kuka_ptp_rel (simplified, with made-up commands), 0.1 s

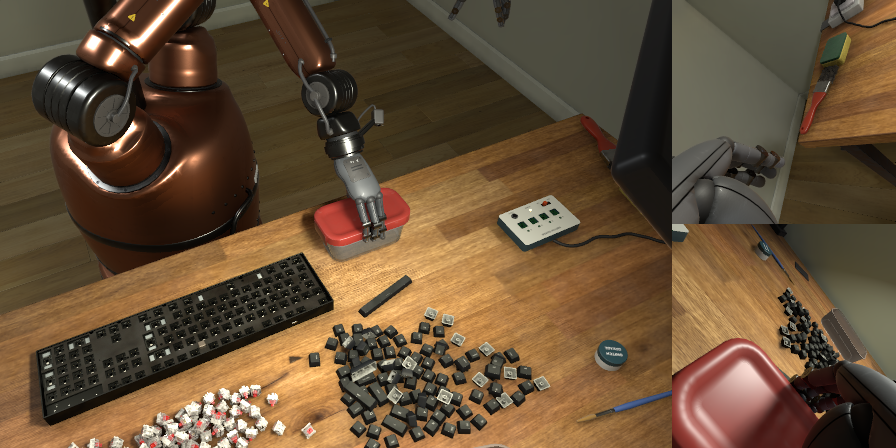R joints -70 77 -71 119 43 17 36, 466 -130 64, 2 -3 -100, 64 -77 4, 81, tips 13 -20 98, 18 87 105, 3 83 105, -10 83 102. L joints 4 29 -16 84 3 27 -23, 594 337 203, 0 0 -100, -100 0 0, 81, tips 13 10 103, 18 -89 104, 3 -89 105, -11 -90 102. Torso joints 19. Camera 580 -796 770, -16 66 -73, 97 24 0

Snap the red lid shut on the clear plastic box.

R: PTP_REL {A1 1.19, A2 -1.61, A3 0.91, A4 0.04, A5 0.10, A6 -0.61, A7 -0.86}
R: GRIP(76.9)
L: PTP_REL {A1 -0.07, A2 -0.03, A3 -0.04, A4 0.04, A5 -0.04, A6 -0.02, A7 0.05}
